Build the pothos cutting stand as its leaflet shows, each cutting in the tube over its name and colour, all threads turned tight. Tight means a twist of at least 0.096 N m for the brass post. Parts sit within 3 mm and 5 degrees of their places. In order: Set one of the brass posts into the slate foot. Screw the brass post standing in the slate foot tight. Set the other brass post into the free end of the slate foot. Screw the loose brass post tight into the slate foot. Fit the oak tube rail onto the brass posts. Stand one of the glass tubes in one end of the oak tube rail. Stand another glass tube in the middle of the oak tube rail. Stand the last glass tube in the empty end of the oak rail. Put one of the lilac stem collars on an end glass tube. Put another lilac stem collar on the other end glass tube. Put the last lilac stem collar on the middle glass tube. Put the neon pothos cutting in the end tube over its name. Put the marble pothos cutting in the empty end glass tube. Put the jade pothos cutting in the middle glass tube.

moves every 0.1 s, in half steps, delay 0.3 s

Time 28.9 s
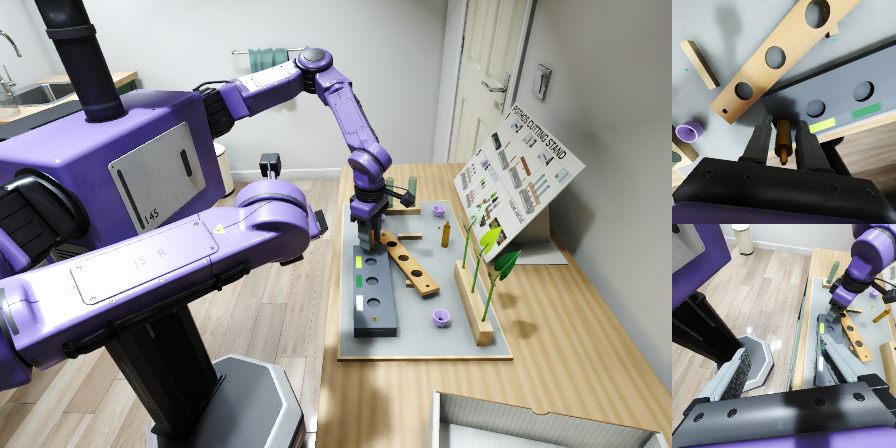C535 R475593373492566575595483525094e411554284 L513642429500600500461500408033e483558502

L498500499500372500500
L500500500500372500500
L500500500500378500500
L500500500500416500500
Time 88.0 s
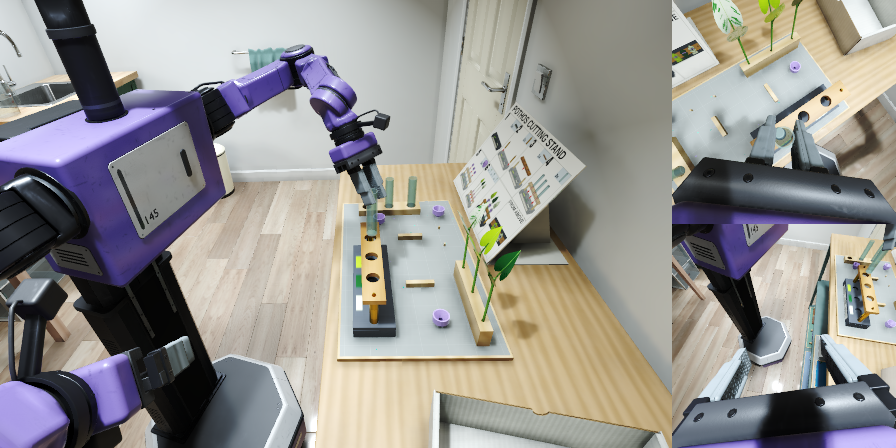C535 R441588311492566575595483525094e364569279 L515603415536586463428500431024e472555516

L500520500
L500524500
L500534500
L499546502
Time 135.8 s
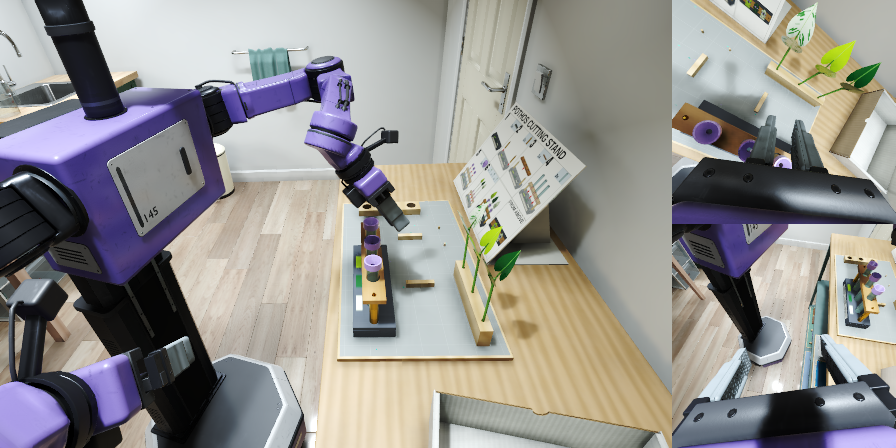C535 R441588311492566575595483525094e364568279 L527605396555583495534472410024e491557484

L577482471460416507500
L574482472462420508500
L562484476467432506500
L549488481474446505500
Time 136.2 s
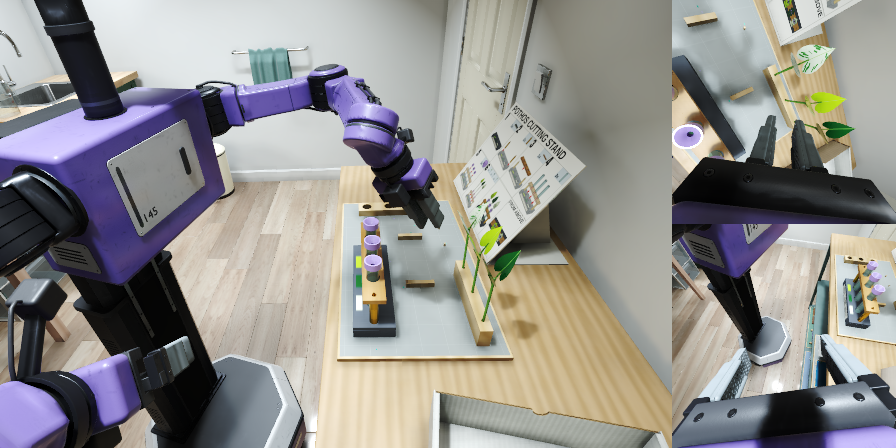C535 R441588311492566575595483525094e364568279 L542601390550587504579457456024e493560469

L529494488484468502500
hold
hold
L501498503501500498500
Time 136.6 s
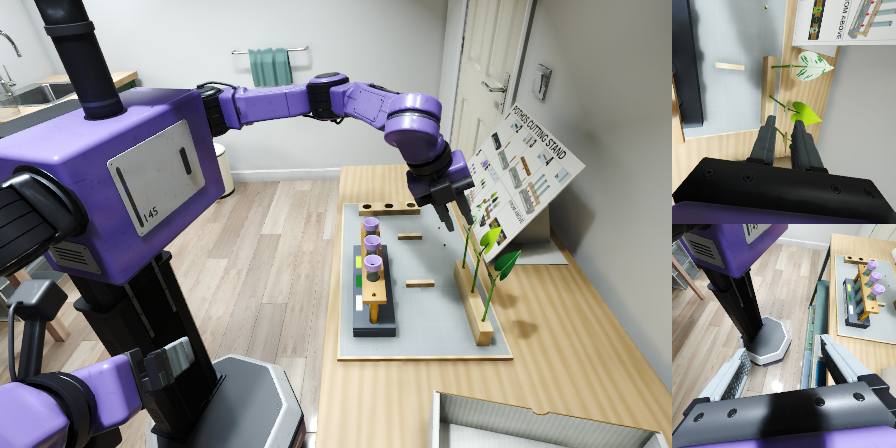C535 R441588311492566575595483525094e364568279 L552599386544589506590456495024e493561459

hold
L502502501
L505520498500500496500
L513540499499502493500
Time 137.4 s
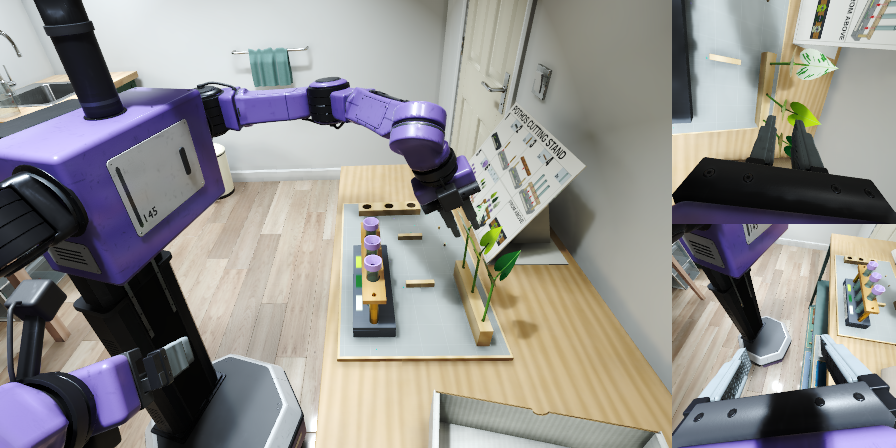C535 R441588311492566575595483525094e364568279 L553603386547588506588453496024e493563459

L508516501
L504506502
hold
hold
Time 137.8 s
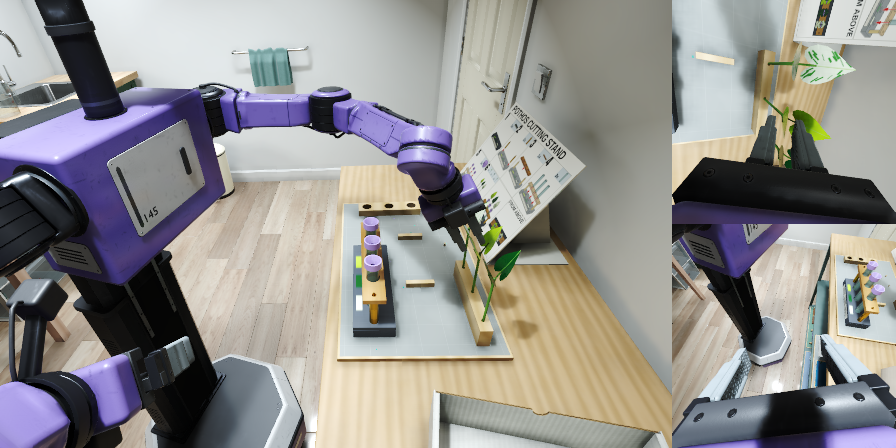C535 R441588311492566575595483525094e364568279 L557611386548588506588452496024e493568458

L500500500500500500497
hold
L498500499500500500497
hold
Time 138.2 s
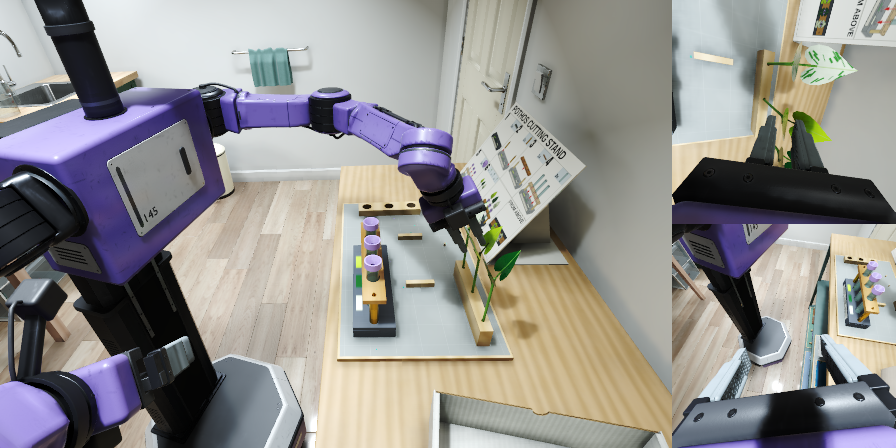C535 R441588311492566575595483525094e364568279 L557611386548588506588452496021e493568458

L499500502500500500497
hold
L500500500500500500497
L500500500
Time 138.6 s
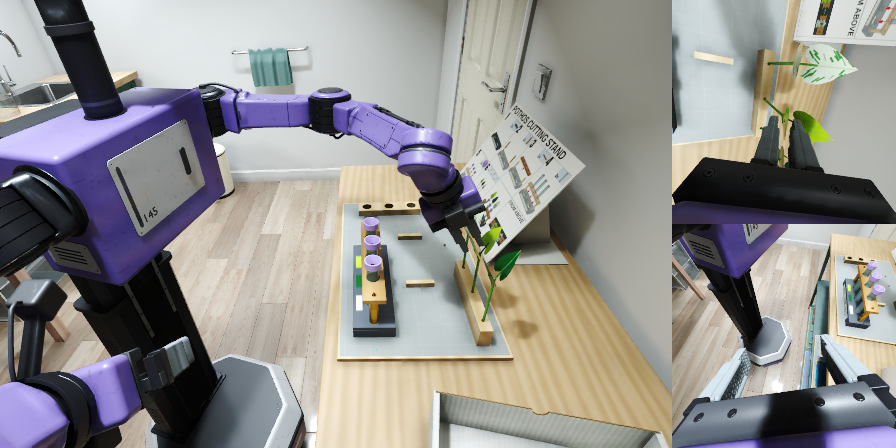C535 R441588311492566575595483525094e364568279 L557611386548588506588452496015e493568458

L500500500500500500497
hold
L500500500500500500497
hold
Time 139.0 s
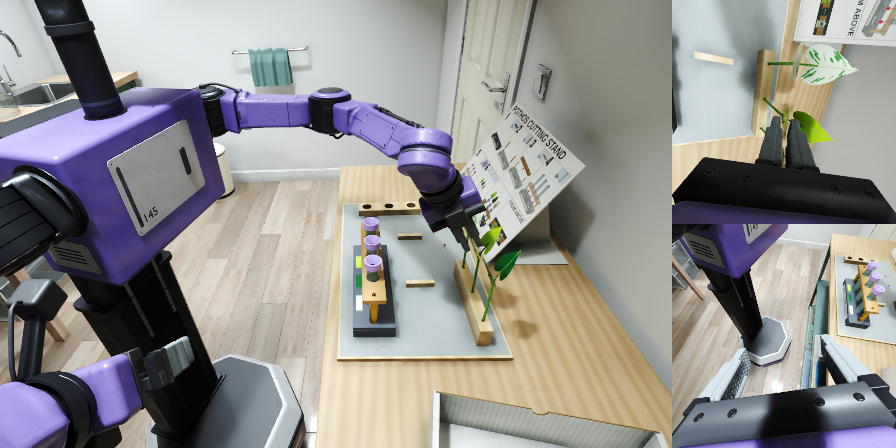C535 R441588311492566575595483525094e364568279 L557611386548588506588452496007e493568458

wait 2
L500488500
L500466500
L500442500
L500426500
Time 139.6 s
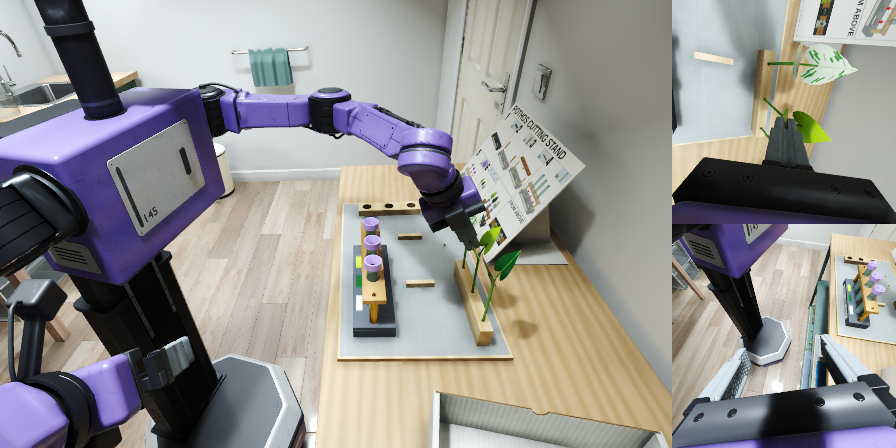C535 R441588311492566575595483525094e364568279 L557611386548588506588452496003e493568458

L491420507
L476418516
L455418529e499460539
L440418540499500502500e498460553
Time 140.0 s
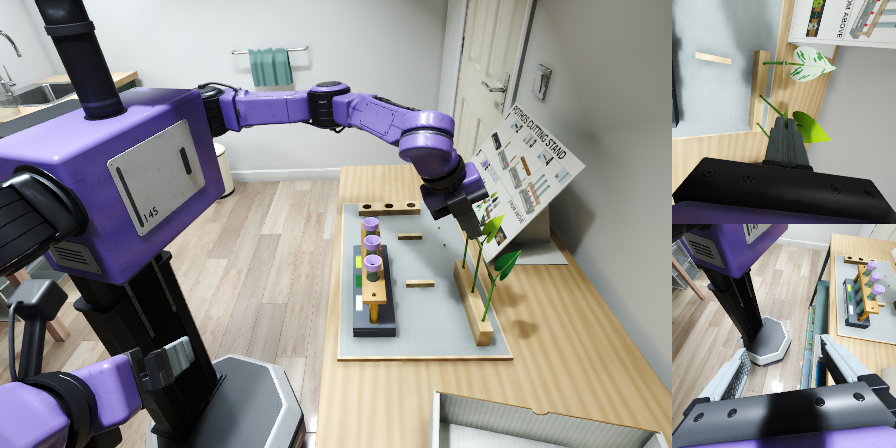C535 R441588311492566575595483525094e364568279 L557603386548588506588452496003e493564458

L429418546e494458560
L423420550
L416428552499500502500
L412438557498500504500
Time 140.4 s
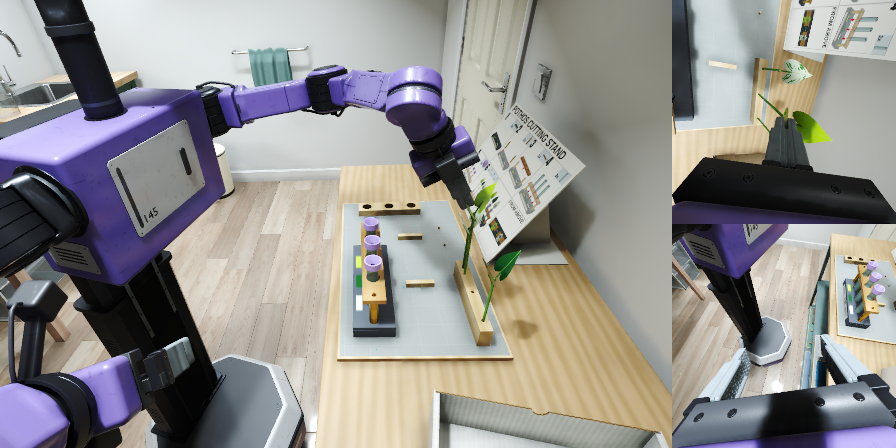C535 R441588311491566575595483525094e364568279 L551589390548587505588452496003e493557464

L406452561
L402470565500500504500
L397486566
L397494566500500504500
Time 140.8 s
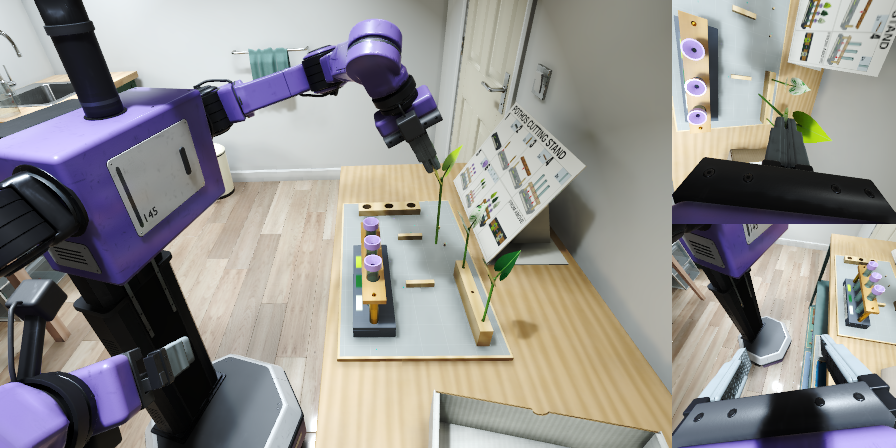C535 R441588311492566575595483525094e364568279 L537575400548588504588452496003e491549476

L406500559
L425500549
L449502533
L473502517
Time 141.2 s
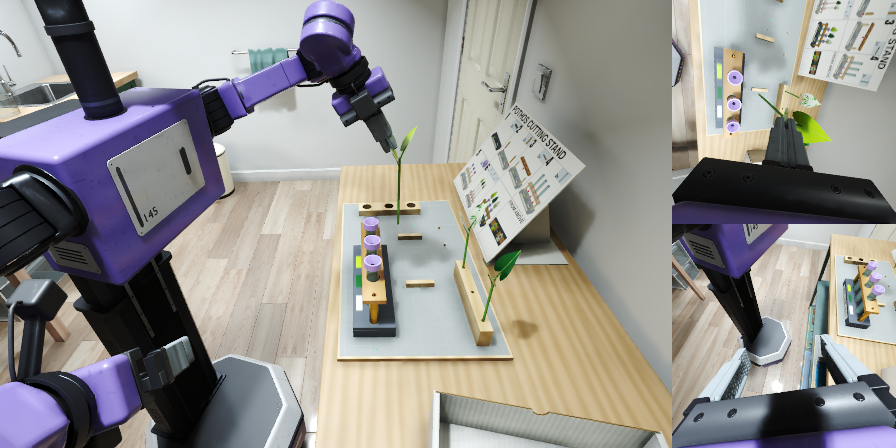C535 R441588311492566575595483525094e364568279 L517571413547588503588453496003e486547492

hold
hold
hold
hold
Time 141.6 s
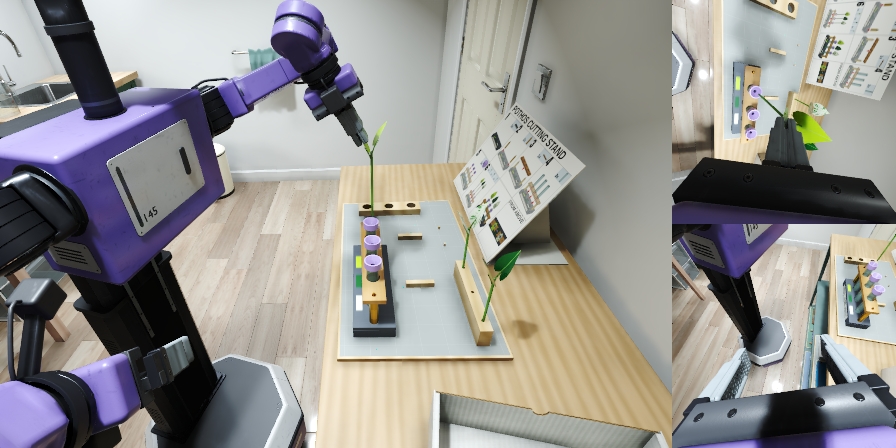C535 R441588311492566575595483525094e364568279 L508571418546589503589454496003e484547497

L500506500499500502500
L500516500
L500526500
L500532500
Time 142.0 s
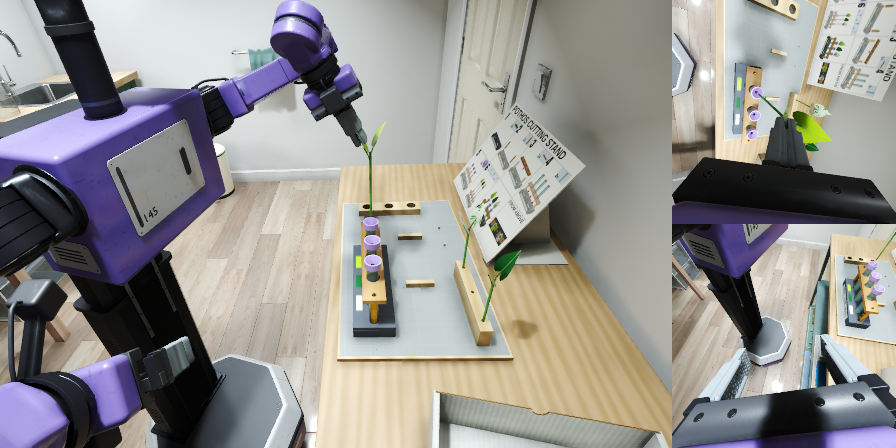C535 R441588311492566575595483525094e364568279 L508571418546589504589455496003e484546497

L500534500
L500536500
L500550500
L500564500
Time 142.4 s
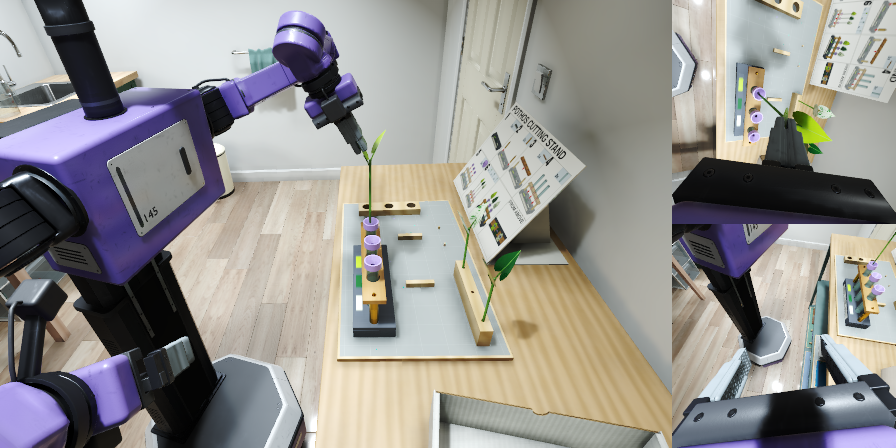C535 R441588311492566575595483525094e364568279 L508577418545589504589455496003e484550497

L498580499
L500586500
L498582499
L498572499503500499500
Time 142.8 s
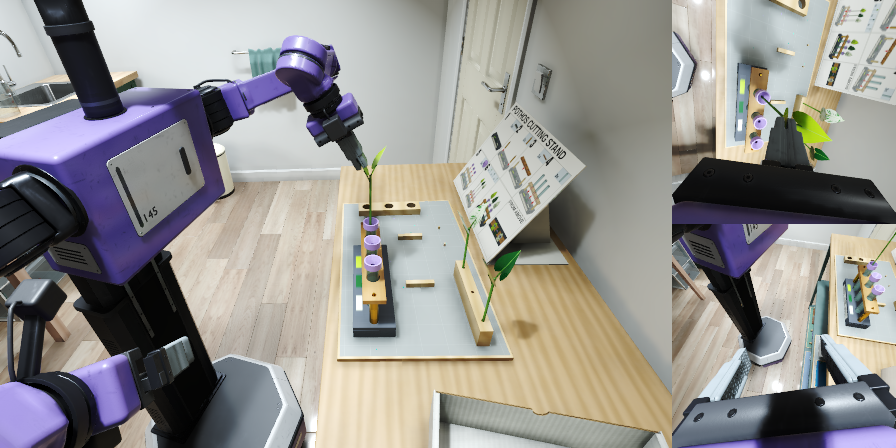C535 R441588311492566575595483525094e364568279 L508585418545589504589455496003e485553498

L499554497
L499538497
L500524500
L500514500
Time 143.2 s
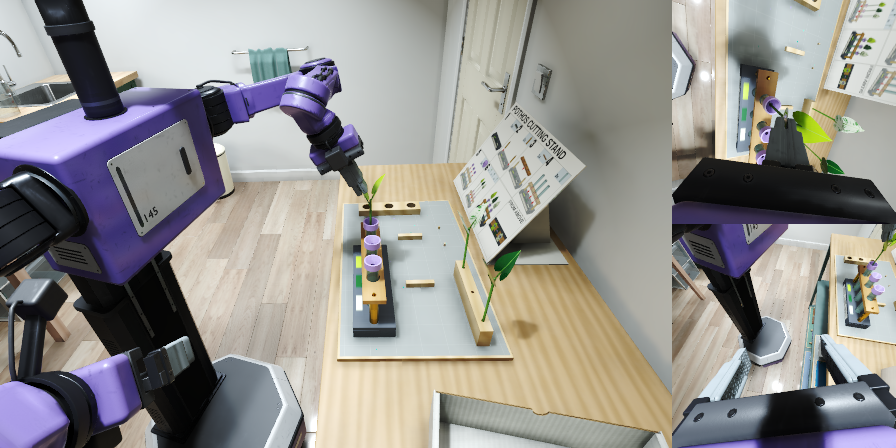C535 R441588311492566575595483525094e364568279 L508601418545589505589455496003e486562499

hold
L500502500
hold
hold
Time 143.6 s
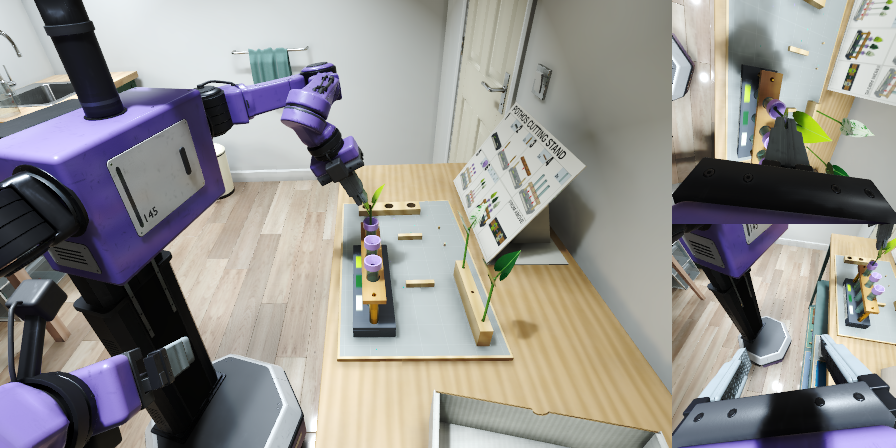C535 R441588311492566575595483525094e364568279 L508604418545589505589455496003e486563499

L500500500500500500518
hold
hold
hold
L494488500
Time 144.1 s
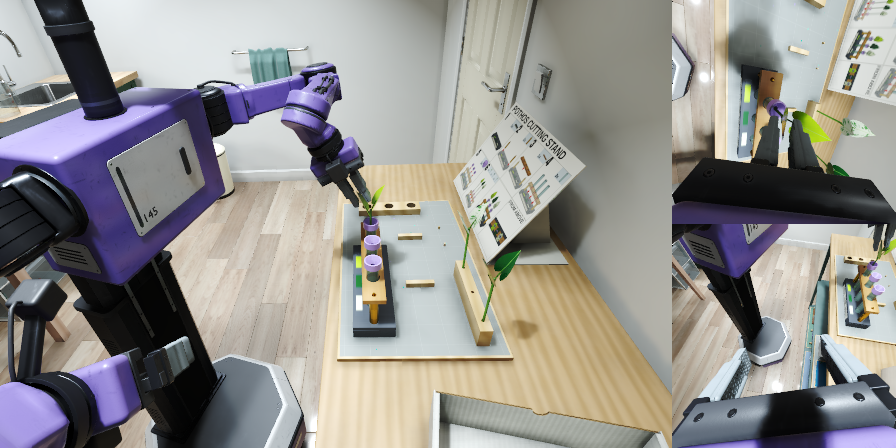C535 R441588311492566575595483525094e364568279 L508604418545589505589455496021e486563499

L483466499
L477444497
L479428493
L511432489496502500503
L559444483491502501500
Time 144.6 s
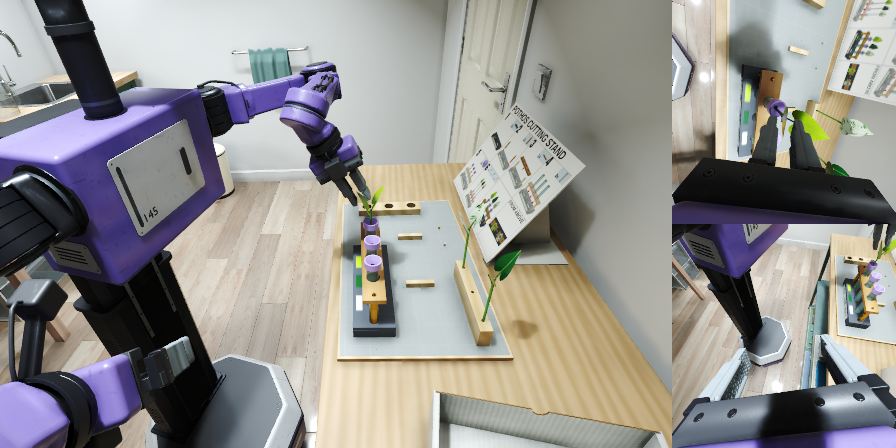C535 R441588311491566575595483525094e364568279 L507601418545589505589455496021e486561498

L603462482488504502500
L625474480487504501500e508522490
L631484481485506500500
L632494479486506498500
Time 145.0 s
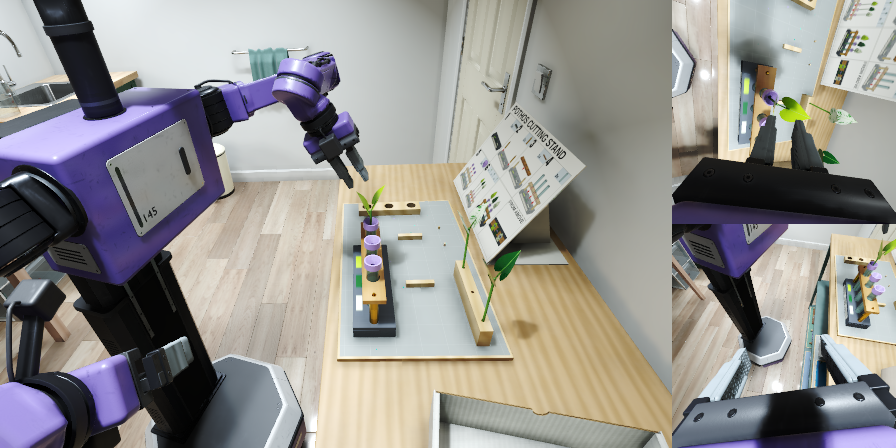C535 R441588311492566575595483525094e364568279 L508590416545589502589455496024e486557497

L628514479486506498500
L621540481486504498500
L599560485486504498500
L576564490488504497500
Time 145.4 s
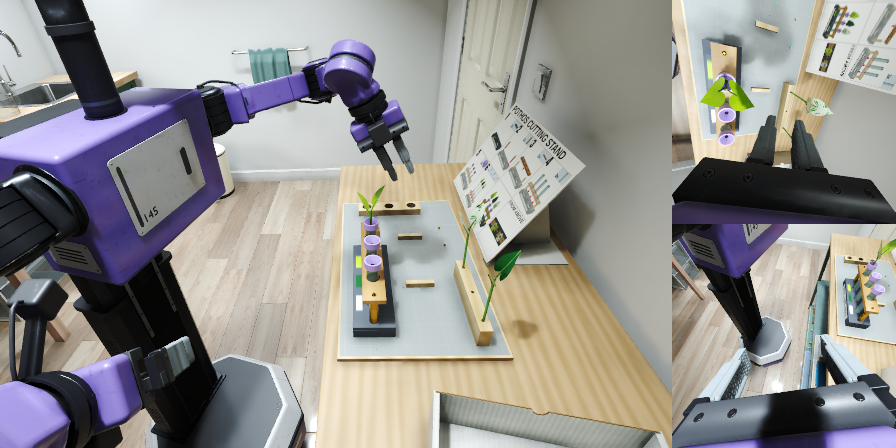C535 R441588311492566575595483525094e364568279 L531587412544590493590456497024e488560494

L546550493
L520528498
hold
L500502500
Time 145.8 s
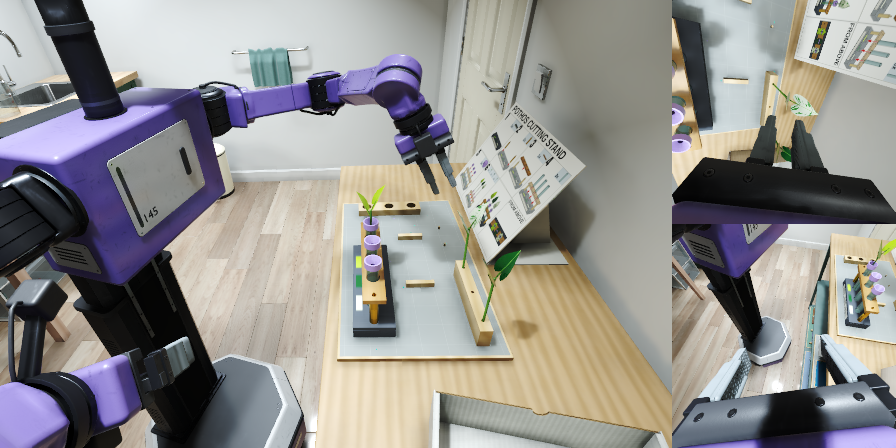C535 R441588311492566575595483525094e364568279 L551596409544589485590456498024e490569490

hold
hold
hold
L507520499499500497500
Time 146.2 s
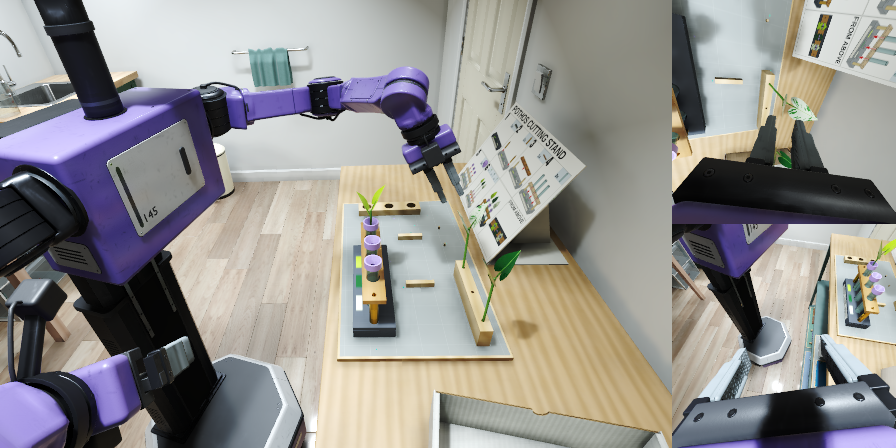C535 R441588311492566575595483525094e364568279 L552598408544588484589455498024e490570490

L513542495498502495500
L523560492
L525560491497500497500
L524548490
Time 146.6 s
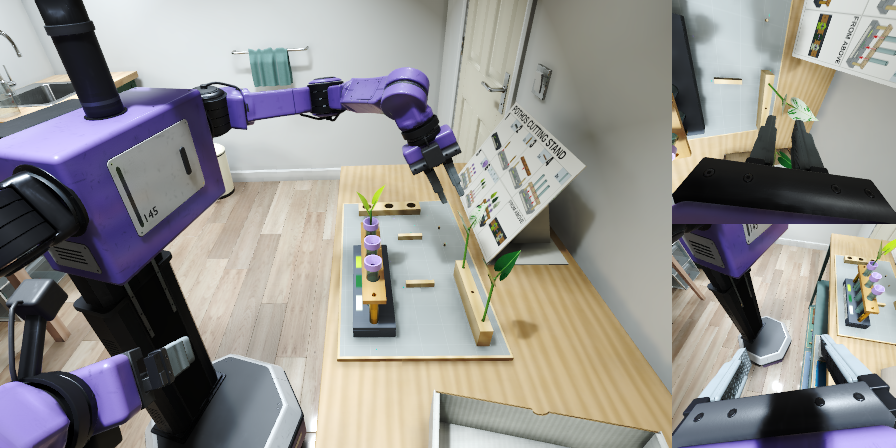C535 R441588311492566575595483525094e364568279 L552599408545588484589454498024e490570490

L516534494
L509516495
hold
hold
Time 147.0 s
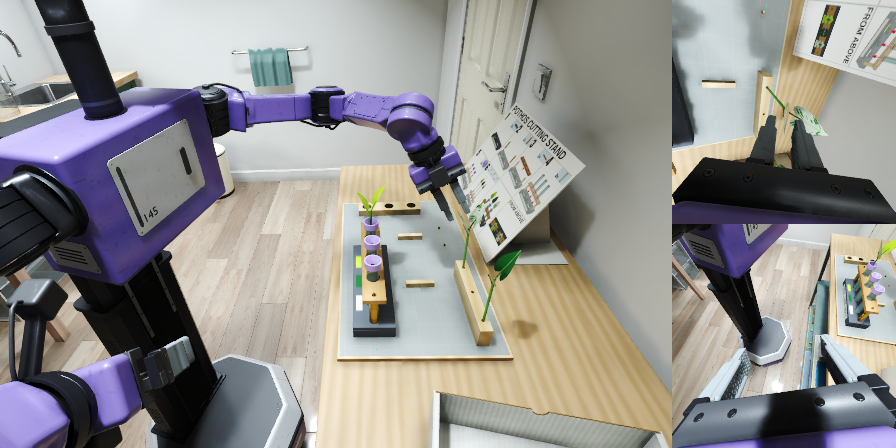C535 R441588311492566575595483525094e364568279 L557609407546587482588453499024e490575488

hold
L500500500500500500497
hold
hold
L499500502500502500497
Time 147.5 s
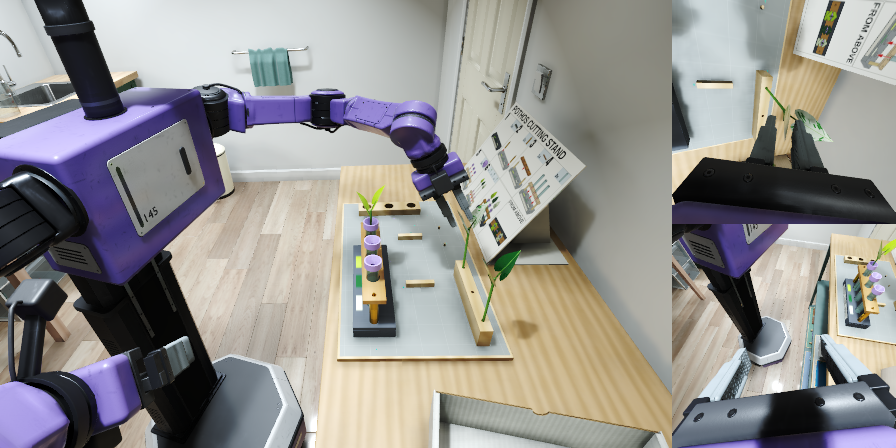C535 R441588311492566575595483525094e364568279 L558612406547587482588452499022e490576488

hold
L499500502500500500497
hold
L500498500500500500497
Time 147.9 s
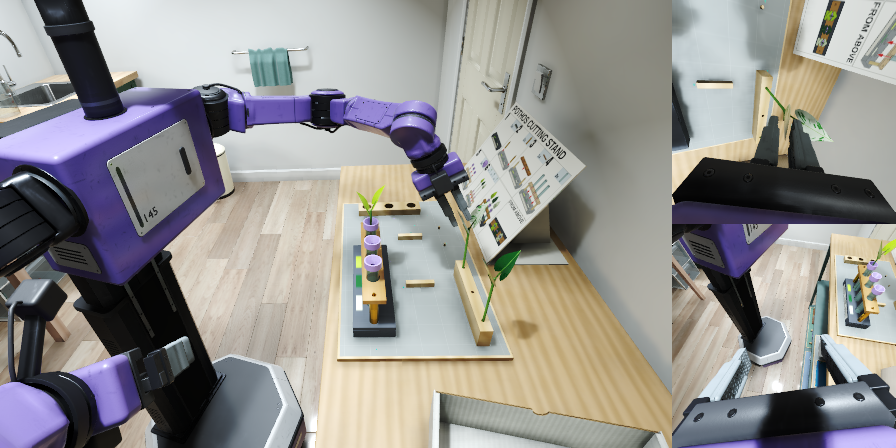C535 R441588311492566575595483525094e364568279 L558612406547587482588452498018e490576488

hold
L500500500500500500497
hold
L500500500500500500497
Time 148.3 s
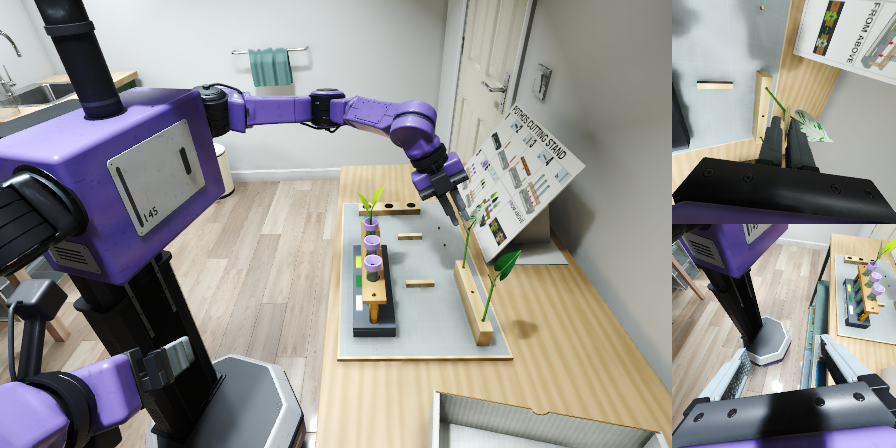C535 R441588311492566575595483525094e364568279 L558611406547587482588452498012e490576488

hold
hold
L500488500
L500468500
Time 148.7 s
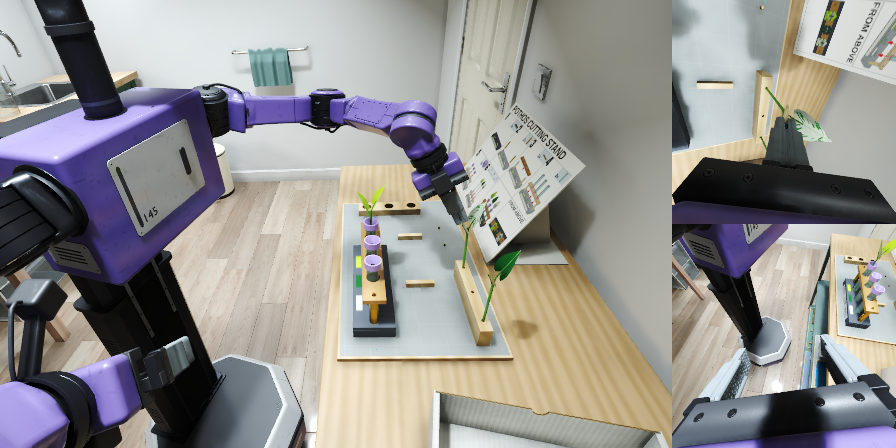C535 R441588311492566575595483525094e364568279 L558611406547587482588452498002e490576488

L500446500
L500430500
L491422496
L478418491
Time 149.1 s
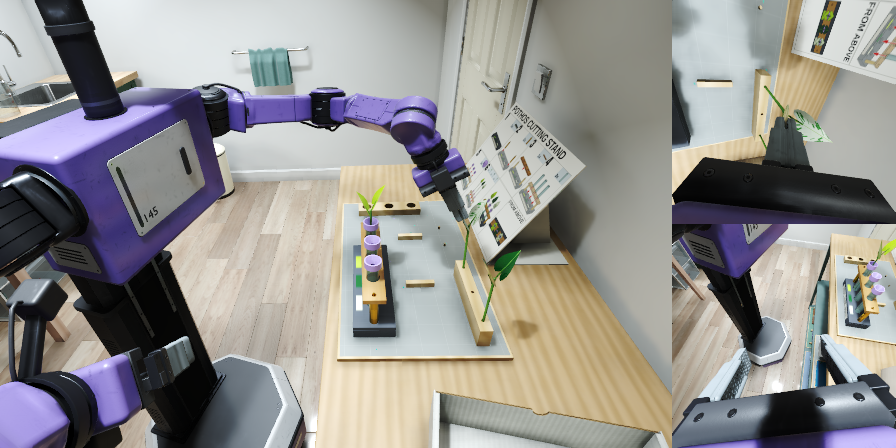C535 R441588311492566575595483525094e364568279 L558608406547587482588452498003e490575488

L457418482
L441418476502500501500
L428418470
L421420465501500503500
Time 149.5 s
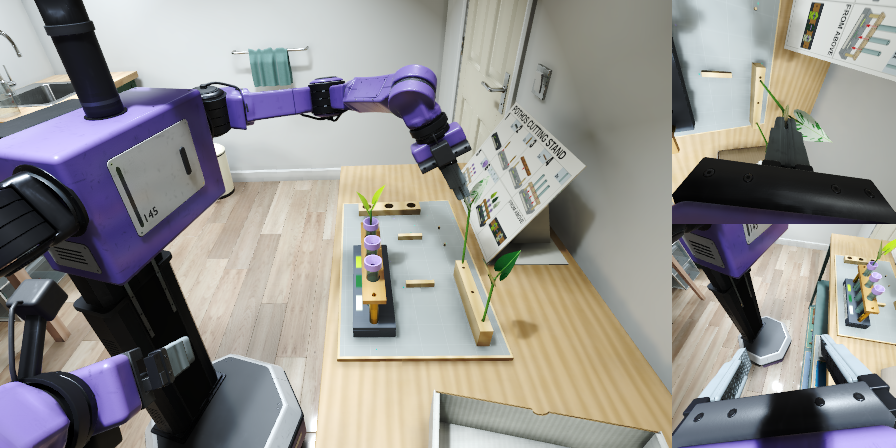C535 R441588311491566575595483525094e364568279 L554593405547586482588452498003e491567487

L414428462501500503500
L408436462
L402450459503500503500e501464472
L397466457e502474468
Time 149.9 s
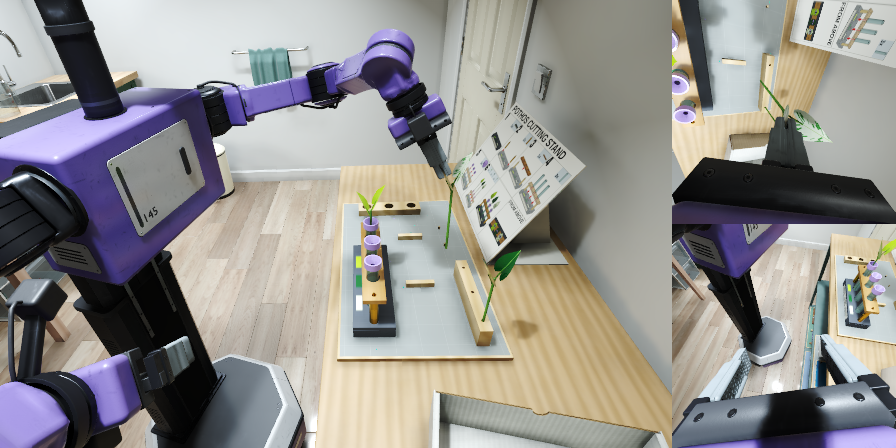C535 R441588311491566575595483525094e364568279 L543580400546587482588453498003e491561485

L394484454
L394494454501502503500
L403500458
L421500467501502503500
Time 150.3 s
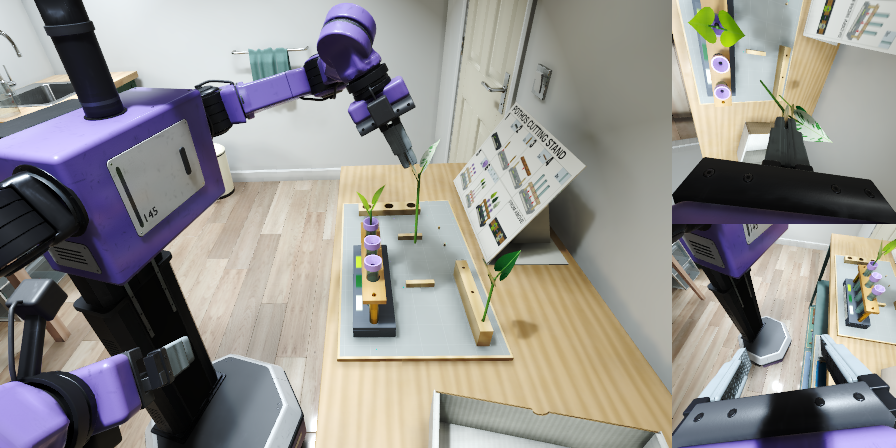C535 R441588311491566575595483525094e364568279 L523571392545588483589454498003e491553479

L446500478501500503500
L474500489
hold
hold
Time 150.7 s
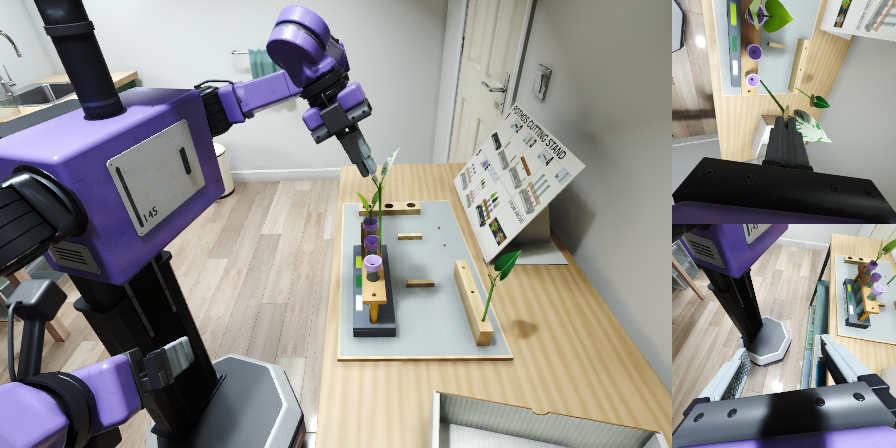C535 R441588311492566575595483525094e364568279 L508571385544588484589454497003e491550473

hold
hold
L499508502
L499516502
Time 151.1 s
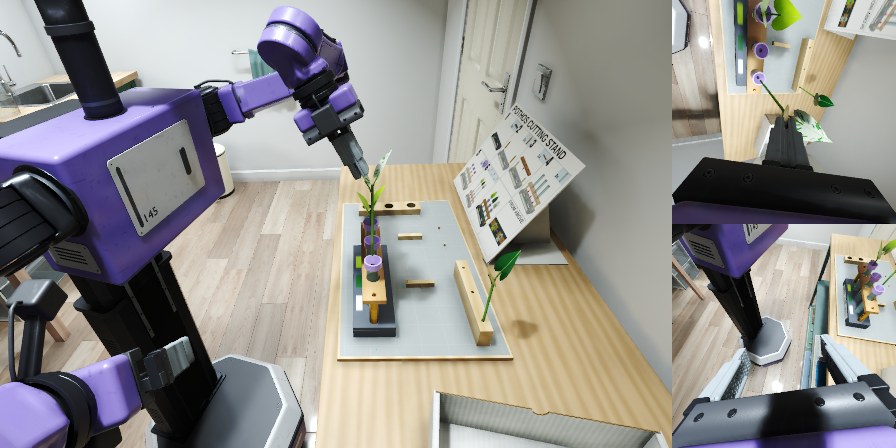C535 R441588311492566575595483525094e364568279 L507571385544588484589455497003e491550473

L501526503
L502530501
L500534500
L500538500
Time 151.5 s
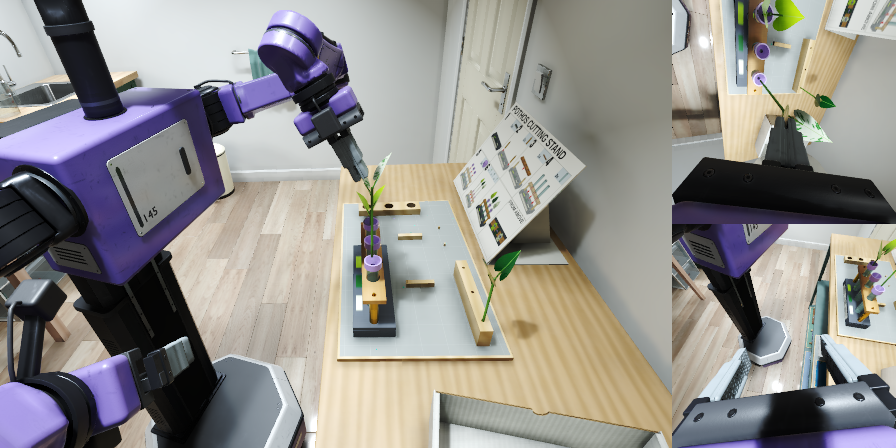C535 R441588311492566575595483525094e364568279 L507574385544588484589455497003e492552473

L500550500
L499564502
L499578502
L501586503
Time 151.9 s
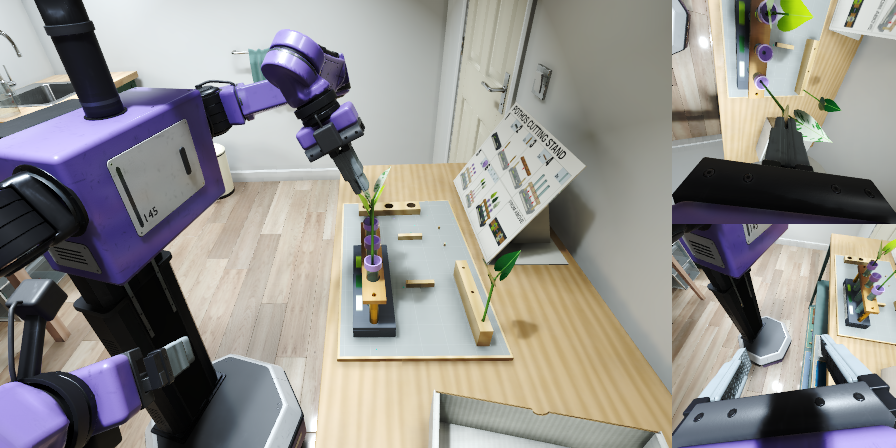C535 R441588311492566575595483525094e364568279 L507580385544588484589455497003e492556474

L501584503499500502500
L502572501
L500554500
L500538500
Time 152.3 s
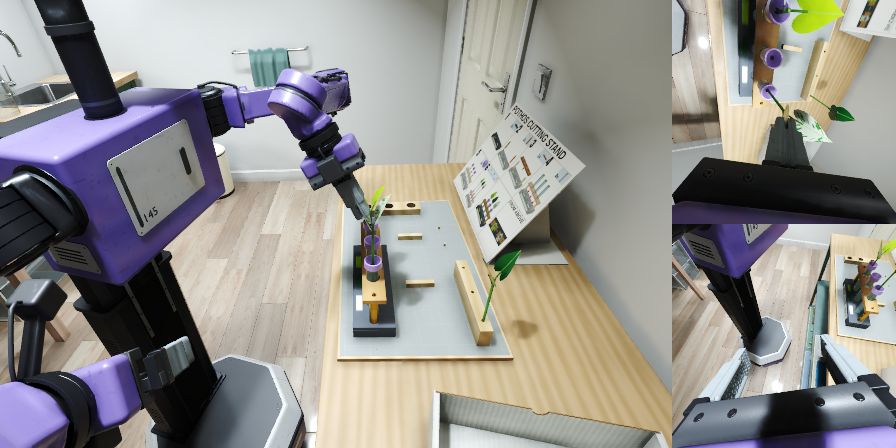C535 R441588311492566575595483525094e364568279 L507595385544589484589455497003e493564476

L499524502499500502500
L500514500
hold
L500502500
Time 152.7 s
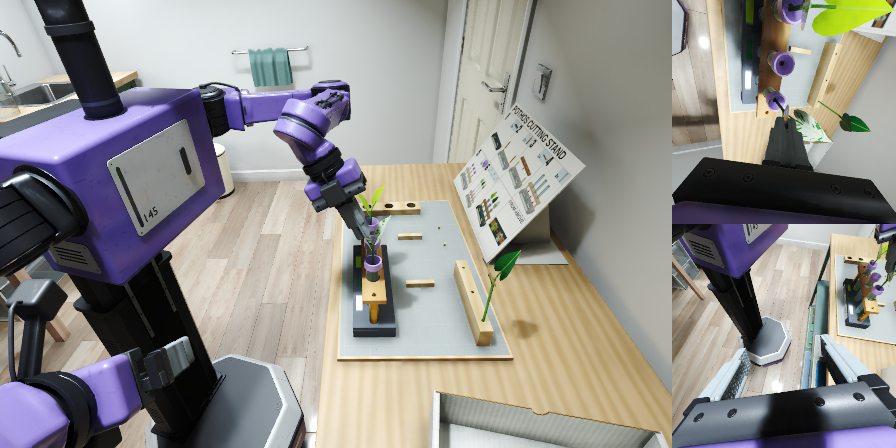C535 R441588311492566575595483525094e364568279 L507603385543589484590456497003e493569477

hold
hold
L500500500500500500518
hold
hold
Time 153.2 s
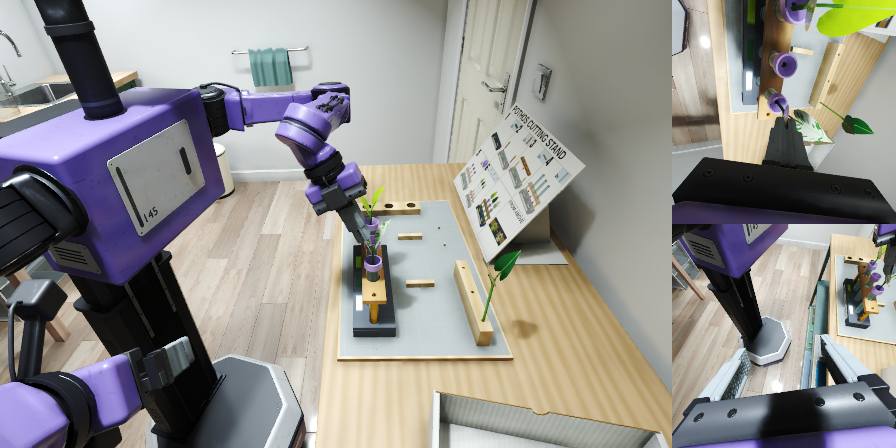C535 R441588311492566575595483525094e364568279 L507604385542589483590456497003e493570477

hold
L495488502
L486472507
L478450511
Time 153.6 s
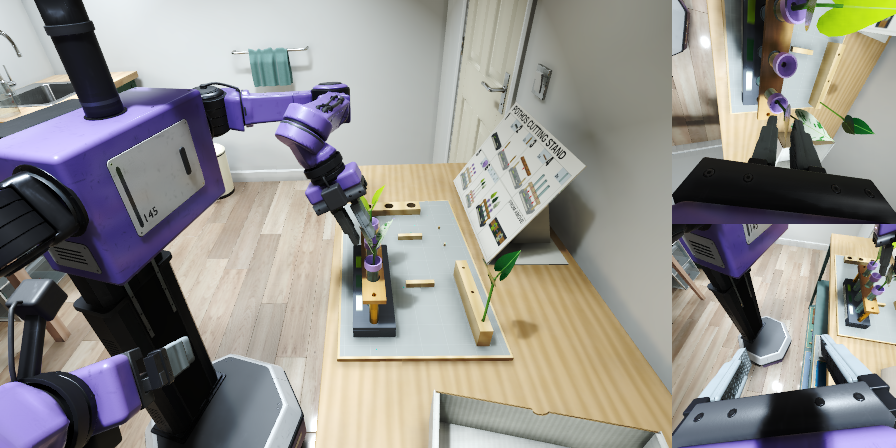C535 R441588311492566575595483525094e364568279 L507604385542589483590456497021e493570477

L474438511
L495436502500500500503
L535444489
L575458475501500498500
